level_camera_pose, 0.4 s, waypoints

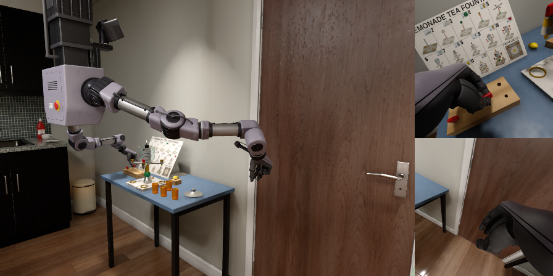R 209 321 1112, -17 96 20, 66 -4 75, 19, tips 14 30 125, 22 64 125, 5 63 125, -11 40 66, -27 38 60. L -552 470 1932, 18 97 -18, -72 1 -70, 2, tips 15 -39 124, 21 -57 125, 5 -54 125, -11 -40 61, -27 -38 55. Base. Camera 557, 0 13 99, 100 -1 0
R552580528483596520566496575019t500500500i500500500m500500500r500500500l500500500 L362618733518597482428501430002t500500500i500500500m500500500r500500500l500500500 B500500500

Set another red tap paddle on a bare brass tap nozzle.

Rr500500499 L366603717519597482428501431000t502484494i499509497m500508496r500499497l500499498
